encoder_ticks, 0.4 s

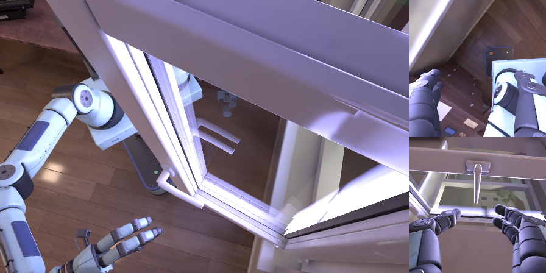R joints 33 51 72 52 -134 -93 134, 688 -134 1474, 2 100 0, 0 0 100, 69, tips 0 -47 177, 15 45 178, -15 45 178. L joints -31 -35 -12 119 -71 126 63, 224 359 1301, 0 0 -100, 0 -100 0, 152, tips 0 92 177, 15 -91 178, -15 -91 178. Torso joints 575. Camera 819 -9 2235, -33 12 -93, 49 87 -6
2426,2626,2862,2638,518,990,3575,69,0,-47,177,15,45,178,-15,45,178,1699,1655,1912,3405,1245,3485,2764,152,0,92,177,15,-91,178,-15,-91,178,575

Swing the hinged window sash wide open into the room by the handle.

2431,2624,2860,2640,521,991,3573,70,0,-47,177,15,45,178,-15,44,178,1699,1656,1912,3405,1245,3485,2764,152,0,92,177,15,-91,178,-15,-91,178,575
